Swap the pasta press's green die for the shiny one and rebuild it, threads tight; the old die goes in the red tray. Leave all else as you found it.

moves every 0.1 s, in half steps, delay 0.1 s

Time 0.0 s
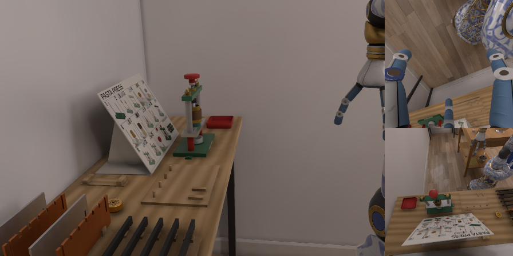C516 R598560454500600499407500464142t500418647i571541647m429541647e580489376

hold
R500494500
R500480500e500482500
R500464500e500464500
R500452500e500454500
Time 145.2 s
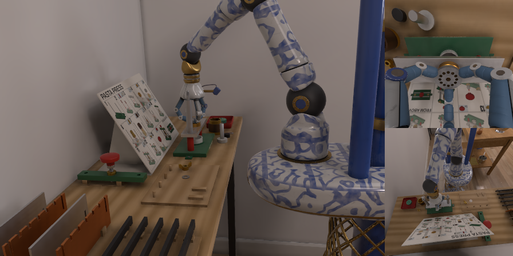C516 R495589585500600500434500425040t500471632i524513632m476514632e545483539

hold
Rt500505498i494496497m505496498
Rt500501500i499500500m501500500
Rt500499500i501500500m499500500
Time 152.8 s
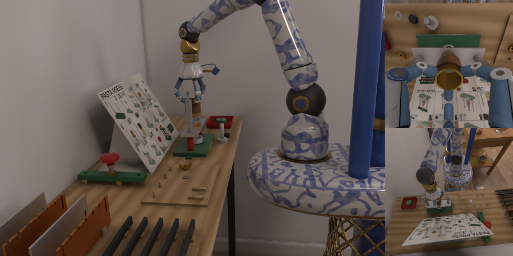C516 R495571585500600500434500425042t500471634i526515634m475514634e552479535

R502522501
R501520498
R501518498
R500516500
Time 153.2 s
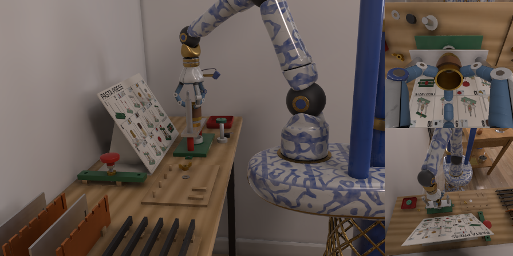C516 R495575585500600500434500425042t500471634i526515634m475514634e550480536

hold
Rt500511496i481488489
hold
hold
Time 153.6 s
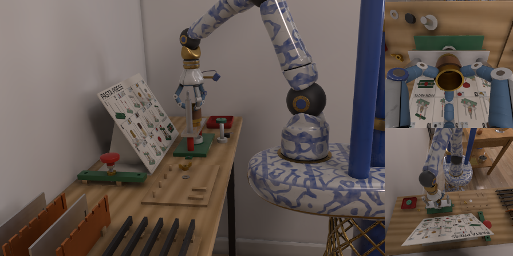C516 R495576585500600501434501425042t500472633i526515634m476515633e550480536

R501502503
R501492503
R500482500497500501500
R501476498497500501500
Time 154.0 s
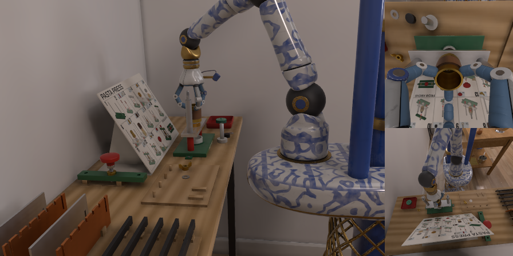C516 R495576585500600500434500425042t500471634i526514634m476514633e550480536

R500476500495500502500
R499478502492500503500
R502484501492500503500
R502490501
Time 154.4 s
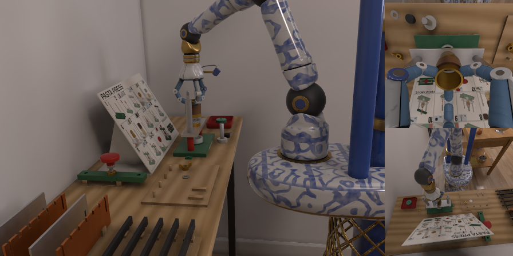C516 R495572585499600496434496425042t500471634i526514634m476514633e551480536

R500494500497500501500
R500496500498500499500
hold
hold
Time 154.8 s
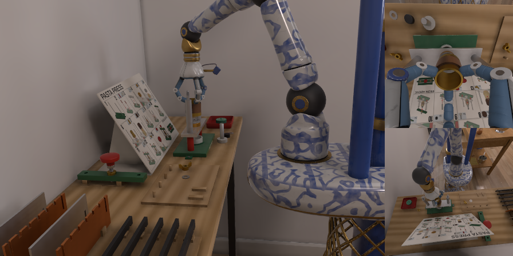C516 R495571585499600494434495426042t500471634i526514634m476514633e551480537

R500502500504500497500
R500508500506500497500
R498512499507500495500
R500510500507500495500
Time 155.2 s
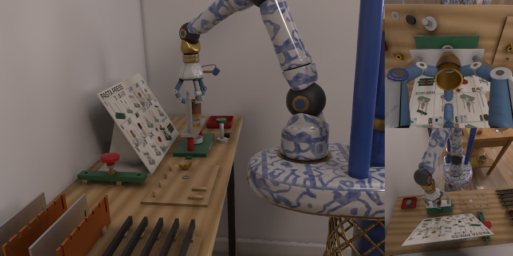C516 R495572585501600497433498425042t500471634i526514634m476514633e551480537

R499504502505500498500
R500500500i481491489m517491492
hold
hold
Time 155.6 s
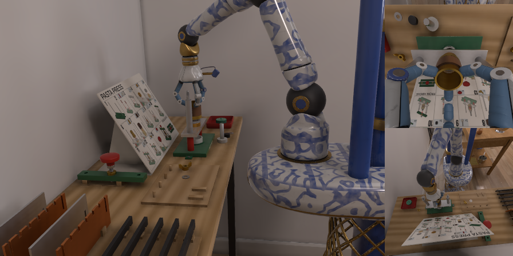C516 R495574585502600500434501425042t500471634i526514634m475514634e550480536

R500502500
R500508500
R500510500
R500510500
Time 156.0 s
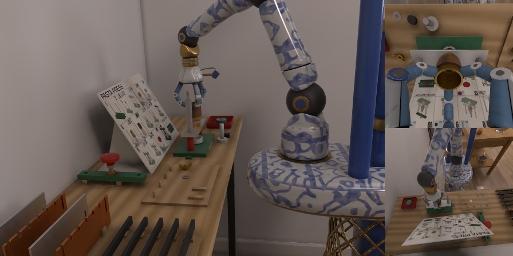C516 R495575585502600500434501425042t500471634i526515634m475514634e550480536

R501512498
R501512498
R500506500
hold
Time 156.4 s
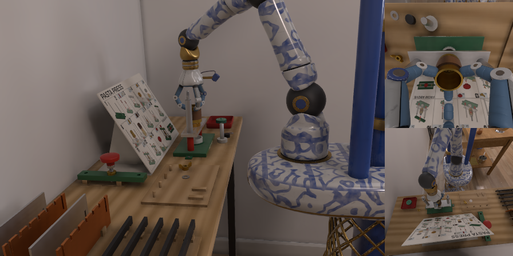C516 R495577585502600500434501425042t500471634i526514634m475513634e549481537

hold
R500504500t500506498i490494496m509495496
Rt500500501i499500500m501500500
Rt500499500i501500500m499500500
Rt500498500i501501500m499501500
Rt500498499i501501500m499501500
Rt500497500i502501500m498501500
Rt500494504i505503504m494504504
Rt500497502i505504504m493505504
Ri505504504
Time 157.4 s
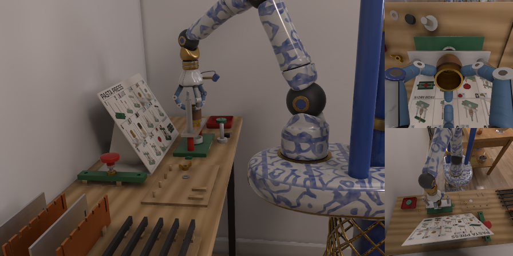C516 R495577585502600500434501425049t500466635i528516634m473515634e549481537

Ri505503503m494504503
R500494500t500501499i504502501
R503474499501500503500t500501499i499499498
R514462494501506503500t500503497i496498497m502499499
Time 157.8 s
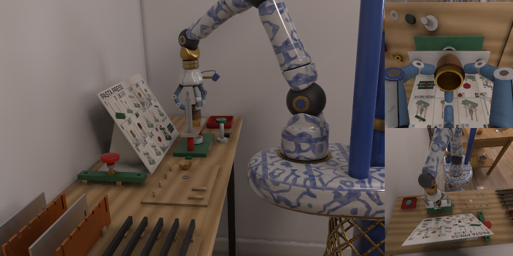C516 R495576585502600500434501425057t500465636i533519638m468518637e549481537

R532464485501514503500t500506498i493495499m509495497
R547478479500522500500t500501499i497498497m504498497
R555494477498530499500t500502499i496497498m505497497
R558502485498534499500t500500499
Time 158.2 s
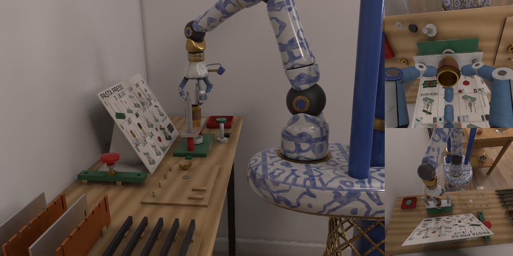C516 R501570583500600501427500432047t500469634i527516635m472516635e557477532

R559506499500536500500t500501499i497499499m503498498
R556508518500536500500t500502500i495497499m503498499
R549508535498536499500t500503500m505497499
R539514545499536497500t500508500i495497500
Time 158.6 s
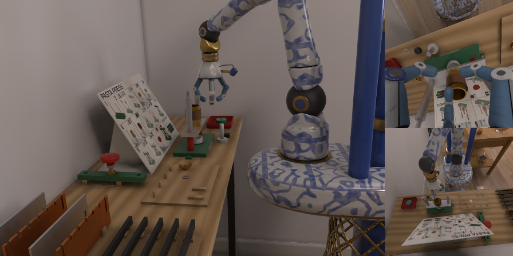C516 R513571582499600501412499453042t500470633i524514633m475514633e564475529

R530526547501536498500m504497500
R522540541500536500500m503498500
R516552529500534500500t500500499i497498498m503498499
R511556517500528500500t500505497i491495494m509495495
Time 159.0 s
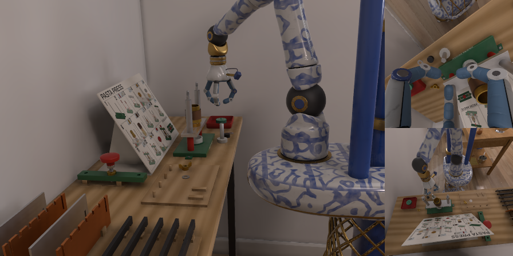C516 R520576591500600500403500478030t500477633i520511633m480511633e561476533

R505554507502520501500t500499500i499499500m501500500
R503540504502512501500t500504499i495497498m505497498
Rt500499502i504503503m496502503
Rm497502502
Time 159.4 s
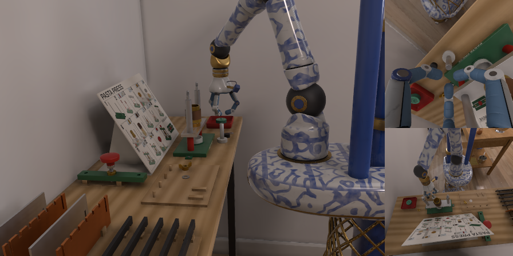C516 R521587593500600500400500494023t500478632i516509631m484509631e557478537

R500500500
hold
R500512500
R499530497
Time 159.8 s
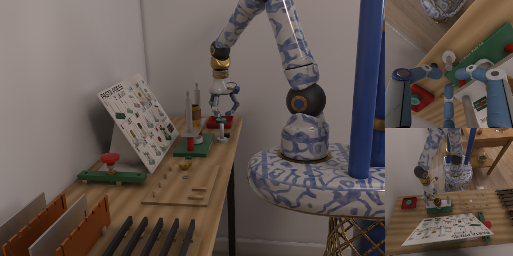C516 R521588594499600500400499494027t500478633i518511632m481511633e556478537

R498540499
R500536500
R502530501
R500526500
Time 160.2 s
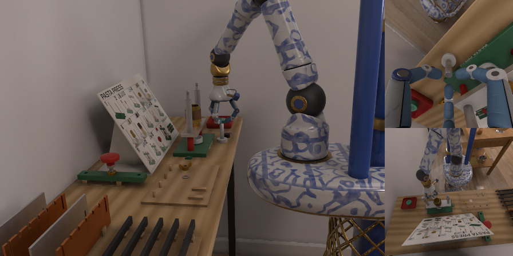C516 R521595593500600500400500494027t500478633i518511632m481511633e553480540

R501518498501500498500
R500508500
hold
hold
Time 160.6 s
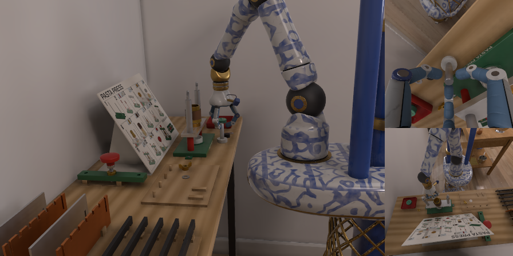C516 R521599593500600500400500494027t500478633i518511632m481511633e551481542

Rt500506500i496497500m504497500
hold
Ri496497500m504497500
Rt500504500i496497500m505498500
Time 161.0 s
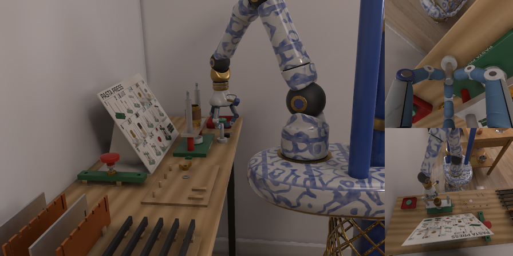C516 R521599593500600501400500494019t500483633i516509633m484509633e551481542

Rt500504500i496498500m505498500
Rt500504500i496498500m505498500
Rt500500499i499500500m501500500
Rt500503497i495497496m505497496
Rt500507495i490494492m510494492
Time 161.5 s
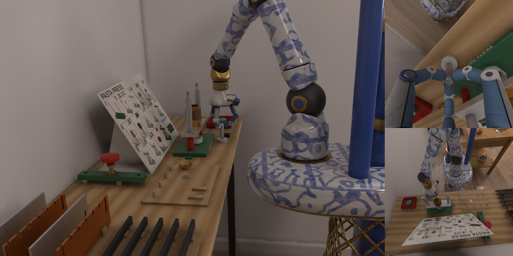C516 R521599593500600501400500494013t500486633i513508633m488508634e551481542

Rt500510493i487492489m513492489
hold
Ri488493491m512493491
hold
hold
